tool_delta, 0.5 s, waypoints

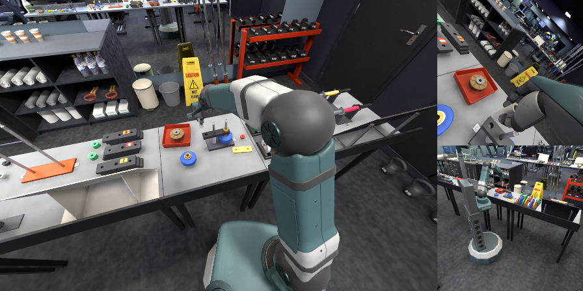R -88 532 556, 0 100 0, -43 0 90, 13, tips 16 32 124, 21 60 125, 4 61 126. Base. Head 11 53. Camera 1543, 0 79 61, 100 0 0

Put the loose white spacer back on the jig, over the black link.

R431506489500500512487t499509498i499495498m500494498 B500500500
